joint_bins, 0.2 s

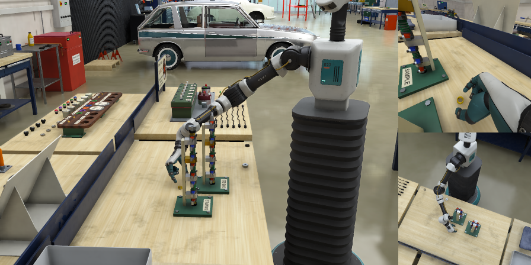R joints -4 54 60 101 -34 -15, 377 -588 785, 24 44 -87, 88 -48 0, 26, tips 15 18 124, 15 75 125, 6 43 74, -10 41 66, -22 39 59. Torso joints 411. Base. Camera 1877 212 1587, -86 -40 -32, -42 91 -1

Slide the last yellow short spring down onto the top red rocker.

149 117 104 124 119 111 53 128 128 128 128 127 128 128 128 128 128 128 128 128 128 128 128 128 128 128
